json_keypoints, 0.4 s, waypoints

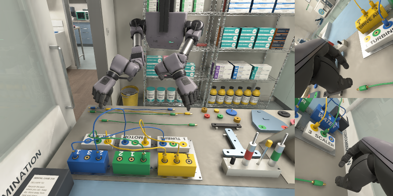R 757 -168 106, 11 -26 -96, 98 -14 15, 11, tips 15 28 124, 22 64 126, 5 44 74, -11 40 66, -27 37 60. L 679 235 120, 0 28 -96, -85 -51 -14, 11, tips 15 -28 124, 22 -65 125, 5 -44 74, -11 -40 66, -27 -37 59. Base. Camera 1384 231 537, -84 -23 -48, -27 96 1
{"right": {"points": [743.3, -137.3, 221.0, 741.6, -165.9, 103.5, 771.8, -170.4, 108.2], "thumb": [14.9, 28.2, 124.2], "index": [22.0, 64.4, 125.6], "middle": [5.0, 43.6, 74.1], "ring": [-11.3, 39.9, 66.1], "little": [-27.0, 37.3, 59.8]}, "left": {"points": [679.0, 201.9, 234.9, 665.5, 227.2, 117.4, 691.8, 242.9, 121.8], "thumb": [15.2, -28.4, 124.4], "index": [22.1, -65.0, 125.4], "middle": [5.0, -43.8, 73.9], "ring": [-11.3, -39.8, 66.1], "little": [-27.0, -37.5, 59.2]}, "base": [0.0, 0.0, 0.000]}

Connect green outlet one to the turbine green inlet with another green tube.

{"right": {"points": [732.7, -118.0, 158.3, 735.4, -165.5, 47.1, 765.7, -165.7, 52.2], "thumb": [15.0, 27.9, 124.3], "index": [21.9, 65.2, 125.4], "middle": [5.0, 43.7, 74.1], "ring": [-11.5, 40.1, 65.4], "little": [-27.2, 37.2, 59.8]}, "left": {"points": [668.8, 212.3, 158.5, 651.4, 256.1, 47.1, 679.1, 269.5, 52.4], "index": [21.8, -65.0, 125.4], "middle": [5.0, -43.4, 73.7], "ring": [-11.5, -40.0, 65.7], "little": [-27.4, -37.7, 59.0]}}
